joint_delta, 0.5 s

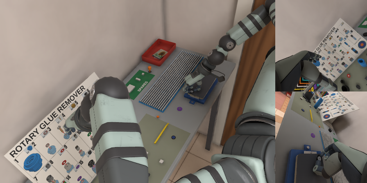R joints 88 74 51 117 12 10 -107, 398 -254 21, 3 2 -100, 72 69 4, 7, tips 14 25 90, 15 52 91, 5 37 58, -8 34 52. L joints 147 62 57 120 72 0 -34, 467 293 331, 0 0 -100, -100 0 0, 81, tips 13 10 103, 18 -89 104, 3 -89 105, -11 -90 102. Torso joints 826. Base. Camera 90 513 879, 45 -54 -71, -83 -54 -11

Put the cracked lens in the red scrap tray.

R507505501506508501502493t501513494i502488494m500500497r500501497 L501501500502501500501500 B500500500
